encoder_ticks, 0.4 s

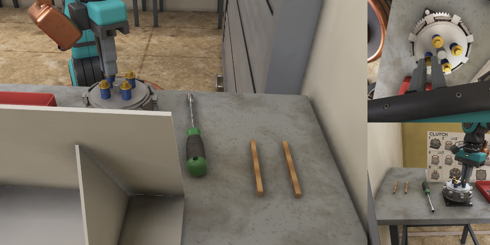R joints -19 -8 113 0 75 78, 540 167 116, 0 1 -100, 85 52 1, 10. Camera 1064 284 391, -79 2 -61, 3 100 0
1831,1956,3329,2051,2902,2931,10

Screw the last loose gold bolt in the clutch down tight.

1830,1957,3329,2047,2903,3627,0
